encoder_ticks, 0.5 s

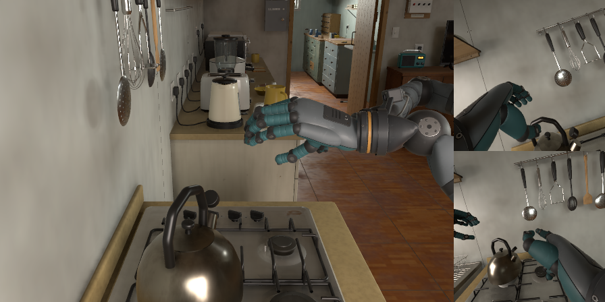R joints 97 6 -93 107 -164 37 -47, 360 274 261, -11 85 -52, 84 36 41, 40, tips 51 87 77, 26 139 103, 4 145 110, -9 32 64, -14 28 78. L joints 115 133 -70 133 61 -53 51, 298 499 349, 75 23 -63, -43 -55 -72, 53, tips 15 -13 124, 21 -80 125, 4 -81 125, -12 -82 122, -28 -84 109. Torso joints 761. Camera -89 971 561, 67 -66 -35, -70 -71 0
3151,2111,992,3267,186,2464,1517,40,51,87,77,26,139,103,4,145,110,-9,32,64,-14,28,78,3351,3562,1252,3564,2745,1448,2625,53,15,-13,124,21,-80,125,4,-81,125,-12,-82,122,-28,-84,109,761

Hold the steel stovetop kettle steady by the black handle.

3076,1979,989,3002,234,2170,1247,40,51,87,77,26,139,102,4,145,110,-10,37,59,-12,29,72,3305,3529,1056,3410,2665,1763,2439,53,15,-13,124,21,-80,126,4,-80,125,-12,-82,122,-28,-84,109,761
